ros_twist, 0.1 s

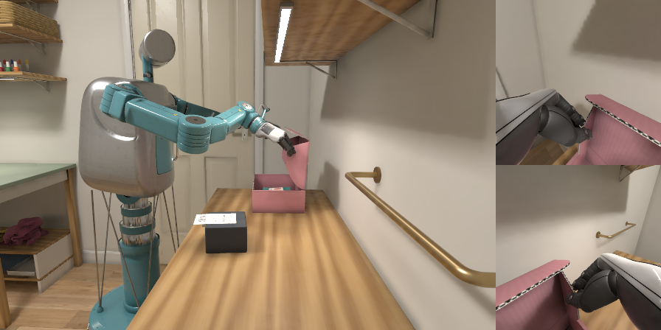R 640 -128 226, 60 31 -74, 45 -89 0, 1, tips 18 34 125, 21 52 126, 4 48 123. L 634 114 228, 62 -29 -73, -42 -91 0, 3, tips 18 -33 126, 20 -53 126, 4 -51 124. Base. Camera 551 -1184 378, -6 98 -19, 100 6 0

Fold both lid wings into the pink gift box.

right_twist: {linear: {x: 0.001, y: 0.004, z: -0.001}, angular: {x: 0.00, y: 0.00, z: 0.00}}
right_gripper: {position: 0.000}
right_thumb: {thumb_x: 0.018, thumb_y: -0.047, thumb_z: 0.016}
right_index: {index_x: 0.004, index_y: 0.042, index_z: 0.015}
right_middle: {middle_x: 0.000, middle_y: 0.000, middle_z: 0.000}
left_twist: {linear: {x: 0.004, y: -0.006, z: -0.001}, angular: {x: 0.00, y: 0.00, z: 0.00}}
left_gripper: {position: 0.001}
left_thumb: {thumb_x: 0.012, thumb_y: 0.050, thumb_z: 0.015}
left_index: {index_x: 0.002, index_y: -0.044, index_z: 0.019}
left_middle: {middle_x: 0.000, middle_y: 0.000, middle_z: 0.000}
cmd_vel: {linear: {x: 0.000, y: 0.000}, angular: {z: 0.00}}
